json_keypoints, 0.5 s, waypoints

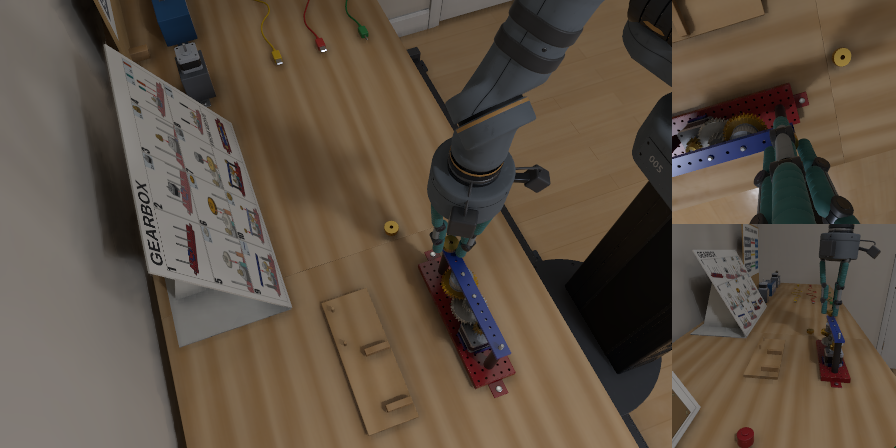R 411 -69 118, 0 0 -100, 46 -89 0, 25. Base. Camera 666 251 868, -12 -48 -87, -95 32 -5
{"arm": {"points": [410.3, -69.6, 238.5, 400.6, -49.6, 118.4, 421.0, -89.3, 118.5]}, "base": [0.0, 0.0, 0.000]}

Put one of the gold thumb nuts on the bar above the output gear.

{"arm": {"points": [410.6, -70.5, 237.5, 416.8, -61.4, 117.6, 404.8, -77.5, 117.4]}}
